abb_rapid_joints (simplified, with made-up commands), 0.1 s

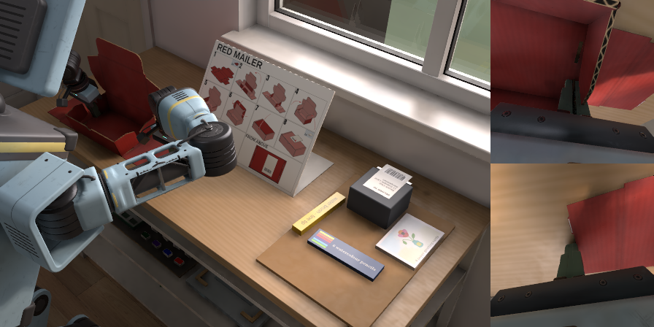R joints 128 33 -103 99 88 -80 72, 536 -154 13, 6 -4 -100, 11 99 -3, 0. L joints 122 44 -96 100 75 -74 52, 588 215 17, 28 -3 -96, 12 99 0, 3. Torso joints 305. Base. Camera -375 -970 1009, 65 41 -64, 54 -84 0
T_ROB_R: MoveAbsJ [128.1,33.1,-102.8,99.2,88.4,-79.8,72.4], v10, fine, tool0;
T_ROB_R: g_MoveTo 0.0;
T_ROB_L: MoveAbsJ [122.1,43.9,-95.6,100.5,74.9,-73.5,52.3], v10, fine, tool0;
T_ROB_L: g_MoveTo 2.5;
Set_torso [304.9];
Set_base [0.0,0.0,0.0];

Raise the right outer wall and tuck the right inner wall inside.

T_ROB_R: MoveAbsJ [127.3,31.6,-102.5,97.7,88.4,-79.3,72.4], v60, fine, tool0;
T_ROB_L: MoveAbsJ [120.5,43.2,-96.4,98.8,74.3,-72.0,51.3], v150, fine, tool0;
T_ROB_L: g_MoveTo 4.0;
Set_torso [304.0];
Set_base [-0.2,-0.2,0.0];
